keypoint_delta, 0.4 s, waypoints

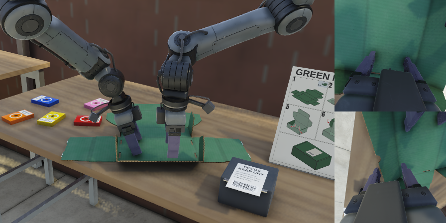R 35 451 828, -1 100 9, -8 -9 99, 60. L -70 506 936, 35 94 2, 6 0 -100, 80. Base. Camera 525, 2 39 92, 100 -5 0

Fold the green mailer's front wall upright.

R501529494500500499501501499 L500512495497500500497500500 B500500500
